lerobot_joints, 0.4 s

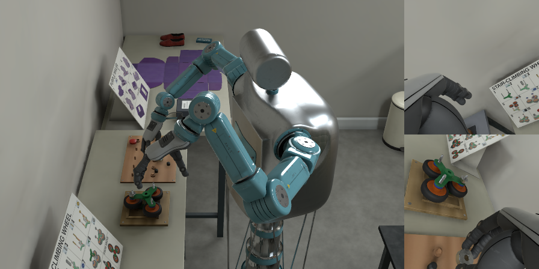R joints -28 82 -4 105 95 -25 -33, 347 -426 101, -1 -1 -100, 83 55 -1, 19, tips 15 30 124, 23 65 125, 6 63 125. L joints 105 50 -47 91 74 -113 32, 464 328 592, 0 0 -100, -100 0 0, 96, tips 15 12 123, 21 -106 124, 4 -106 125. Torso joints 456. Base. Camera 668 1327 1437, -24 -78 -58, -96 29 0
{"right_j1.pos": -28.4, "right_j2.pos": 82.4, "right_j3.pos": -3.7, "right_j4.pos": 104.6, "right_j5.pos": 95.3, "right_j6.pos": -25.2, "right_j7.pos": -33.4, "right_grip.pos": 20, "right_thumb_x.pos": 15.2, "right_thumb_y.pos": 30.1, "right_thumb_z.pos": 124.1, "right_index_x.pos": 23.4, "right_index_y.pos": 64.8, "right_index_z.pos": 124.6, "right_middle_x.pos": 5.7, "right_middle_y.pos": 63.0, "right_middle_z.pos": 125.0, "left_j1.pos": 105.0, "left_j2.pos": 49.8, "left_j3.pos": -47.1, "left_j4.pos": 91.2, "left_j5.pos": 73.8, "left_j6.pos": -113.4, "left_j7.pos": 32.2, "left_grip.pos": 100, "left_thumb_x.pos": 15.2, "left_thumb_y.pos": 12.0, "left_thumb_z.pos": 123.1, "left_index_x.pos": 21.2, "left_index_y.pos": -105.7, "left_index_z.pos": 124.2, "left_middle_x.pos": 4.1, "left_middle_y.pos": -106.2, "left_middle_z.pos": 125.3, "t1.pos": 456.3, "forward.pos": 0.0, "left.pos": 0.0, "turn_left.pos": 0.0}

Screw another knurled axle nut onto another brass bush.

{"right_j1.pos": -3.5, "right_j2.pos": 71.3, "right_j3.pos": -16.3, "right_j4.pos": 107.0, "right_j5.pos": 89.1, "right_j6.pos": -45.0, "right_j7.pos": -41.3, "right_grip.pos": 4, "right_thumb_x.pos": 15.4, "right_thumb_y.pos": 45.5, "right_thumb_z.pos": 119.5, "right_index_x.pos": 22.5, "right_index_y.pos": 59.1, "right_index_z.pos": 123.2, "right_middle_x.pos": 5.7, "right_middle_y.pos": 55.0, "right_middle_z.pos": 122.0, "left_j1.pos": 105.0, "left_j2.pos": 49.8, "left_j3.pos": -47.1, "left_j4.pos": 91.2, "left_j5.pos": 73.8, "left_j6.pos": -113.4, "left_j7.pos": 32.2, "left_grip.pos": 100, "left_thumb_x.pos": 15.2, "left_thumb_y.pos": 12.0, "left_thumb_z.pos": 123.1, "left_index_x.pos": 21.2, "left_index_y.pos": -105.7, "left_index_z.pos": 124.2, "left_middle_x.pos": 4.1, "left_middle_y.pos": -106.2, "left_middle_z.pos": 125.3, "t1.pos": 456.2, "forward.pos": 0.0, "left.pos": -0.1, "turn_left.pos": 0.0}
